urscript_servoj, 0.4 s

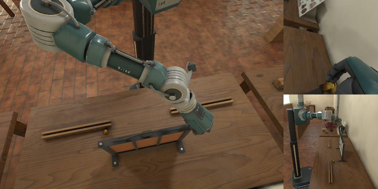R joints 105 55 -121 103 80 -35 22, 575 -168 274, 0 0 -100, 85 53 0, 20, tips 13 28 124, 24 61 125, 6 64 125, -10 43 56, -22 41 51. Torso joints 792. Base. Camera 639 -393 775, -45 21 -87, 47 88 -3
servoj([1.8379, 0.9533, -2.1099, 1.8023, 1.4042, -0.6121, 0.3904])
rq_move(202)
set_thumb([0.013, 0.028, 0.124])
set_index([0.024, 0.061, 0.125])
set_middle([0.006, 0.064, 0.125])
set_ring([-0.010, 0.043, 0.056])
set_little([-0.022, 0.041, 0.051])
set_torso([0.792])
set_base([0.000, 0.000, 0.0000])

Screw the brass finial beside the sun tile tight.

servoj([1.8010, 0.8984, -2.0510, 1.9025, 0.9698, -0.9269, 1.2260])
rq_move(244)
set_thumb([0.019, 0.061, 0.110])
set_index([0.021, 0.045, 0.119])
set_middle([0.005, 0.048, 0.117])
set_torso([0.791])
set_base([0.000, 0.000, 0.0004])
